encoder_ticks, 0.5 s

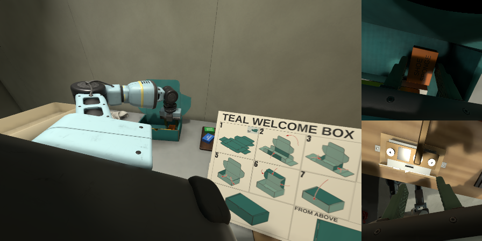R joints 157 52 -78 125 129 -106 81, 339 -213 1049, 0 1 -100, 0 -100 -1, 50. L joints 106 120 -80 106 91 -77 58, 248 684 825, 4 13 -99, 94 -33 0, 48. Torso joints 288. Base. Head 77 30. Camera 169 88 1214, 19 85 -50, 98 -22 0
3836,2641,1155,3474,3521,840,2973,50,3251,3413,1138,3251,3078,1166,2706,48,288,0,0,2048,2928,2387

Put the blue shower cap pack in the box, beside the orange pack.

3837,2639,1156,3471,3521,839,2973,50,3241,3403,1304,3276,3121,1024,2725,55,287,0,0,2048,2927,2388
